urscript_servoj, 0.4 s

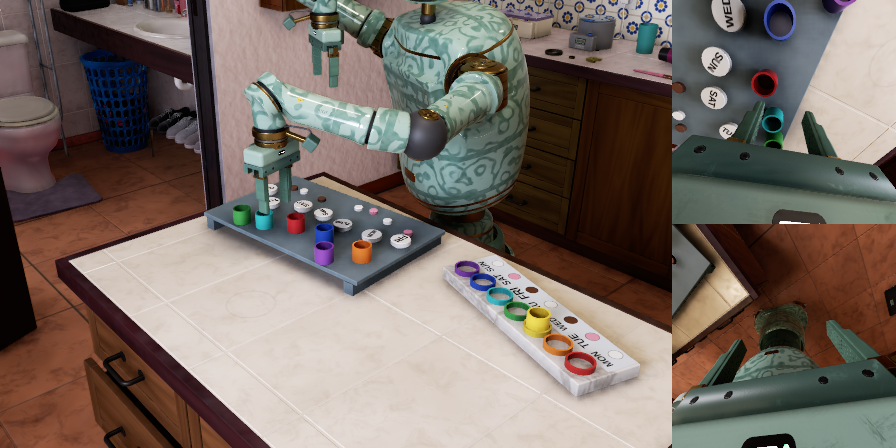R joints 138 33 -87 124 -91 111 -123, 355 -97 224, 0 0 -100, 0 -100 0, 110. L joints 100 45 -71 77 131 -132 23, 606 324 106, -1 0 -100, 83 55 -1, 52. Torso joints 203. Base. Camera 931 1592 701, -30 -84 -44, -94 34 -1
servoj([2.4042, 0.5684, -1.5269, 2.1714, -1.5944, 1.9309, -2.1502]) # right
rq_move(0) # right
servoj([1.7407, 0.7831, -1.2441, 1.3462, 2.2916, -2.3008, 0.3939]) # left
rq_move(134) # left
set_torso([0.203])
set_base([0.000, 0.000, 0.0000])

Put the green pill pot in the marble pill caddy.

servoj([1.7562, 0.5427, -1.2485, 1.1126, 2.2010, -2.2604, 0.3670]) # left
